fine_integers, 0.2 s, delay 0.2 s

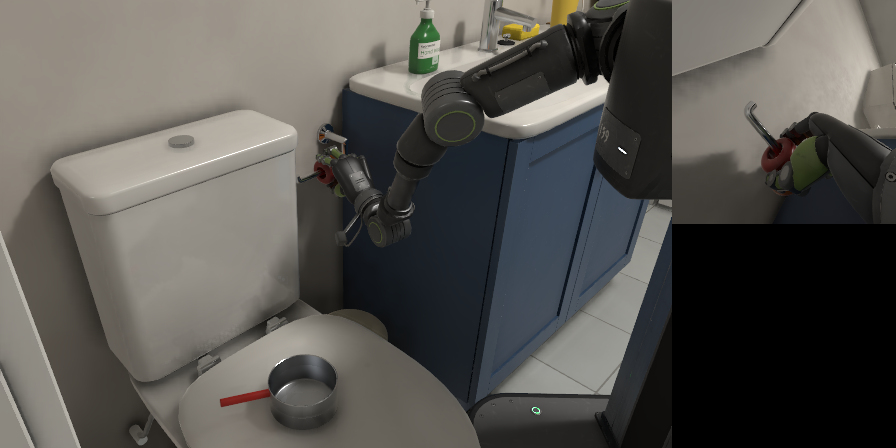R 497 -461 167, 50 -81 -31, 22 -22 95, 50, tips 15 18 113, 26 84 113, 7 85 114, -12 46 59, -25 44 53. Camera 434 637 674, 4 -86 -50, -100 -4 -1
49696,-46060,16720,18029,5819,3295,5039,1514,1787,11316,2578,8426,11349,694,8466,11423,-1234,4599,5894,-2505,4357,5336

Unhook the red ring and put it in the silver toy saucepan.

50845,-44816,16855,18068,5796,3292,3486,1808,3190,11016,2468,7492,11432,624,7789,11400,-1231,4696,5592,-2519,4461,5132
